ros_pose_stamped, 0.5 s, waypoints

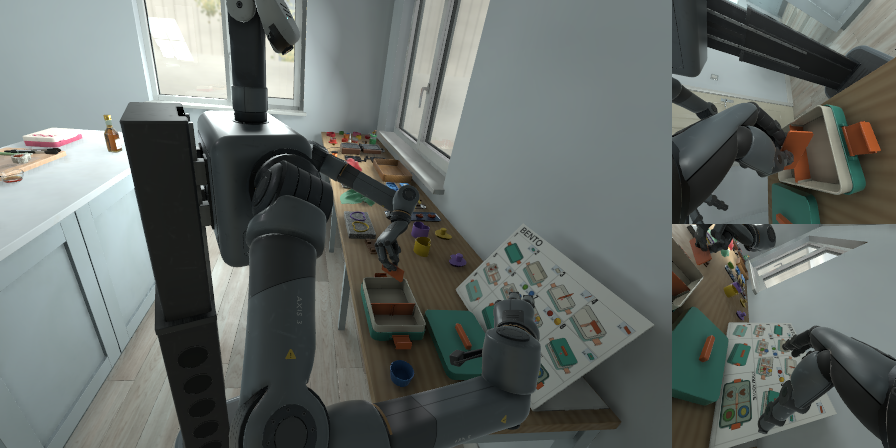R 487 -387 199, 66 0 -75, 53 70 47, 96, tips 17 -13 122, 29 106 123, 6 107 125, -18 107 121. L 462 -7 118, 8 -53 -84, 99 15 0, 0, tips 17 -39 123, 24 -54 124, 6 -52 124, -13 -42 56. Base. Camera -87 -640 669, 42 78 -46, 90 -43 8
right_pose: {position: {x: 0.4872, y: -0.3867, z: 0.1990}, orientation: {x: 0.362, y: 0.862, z: 0.138, w: 0.327}}
right_gripper: {position: 0.0960}
right_thumb: {thumb_x: 0.0168, thumb_y: -0.0127, thumb_z: 0.1219}
right_index: {index_x: 0.0291, index_y: 0.1060, index_z: 0.1235}
right_middle: {middle_x: 0.0056, middle_y: 0.1070, middle_z: 0.1246}
right_ring: {ring_x: -0.0180, ring_y: 0.1068, ring_z: 0.1211}
left_pose: {position: {x: 0.4619, y: -0.0075, z: 0.1179}, orientation: {x: 0.627, y: 0.727, z: -0.184, w: 0.212}}
left_gripper: {position: 0.0000}
left_thumb: {thumb_x: 0.0167, thumb_y: -0.0394, thumb_z: 0.1226}
left_index: {index_x: 0.0241, index_y: -0.0538, index_z: 0.1241}
left_middle: {middle_x: 0.0056, middle_y: -0.0524, middle_z: 0.1238}
left_ring: {ring_x: -0.0135, ring_y: -0.0420, ring_z: 0.0563}
base: {forward: 0.0000, left: 0.0000, turn_left: 0.000}

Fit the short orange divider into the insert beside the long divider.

right_pose: {position: {x: 0.4871, y: -0.3868, z: 0.1990}, orientation: {x: 0.362, y: 0.862, z: 0.139, w: 0.327}}
left_pose: {position: {x: 0.4079, y: -0.1205, z: 0.1047}, orientation: {x: 0.787, y: 0.549, z: -0.233, w: 0.159}}
left_thumb: {thumb_x: 0.0197, thumb_y: -0.0623, thumb_z: 0.1123}
left_index: {index_x: 0.0231, index_y: -0.0418, index_z: 0.1191}
left_middle: {middle_x: 0.0056, middle_y: -0.0420, middle_z: 0.1176}
left_ring: {ring_x: -0.0134, ring_y: -0.0420, ring_z: 0.0562}
base: {forward: 0.0001, left: 0.0000, turn_left: 0.000}
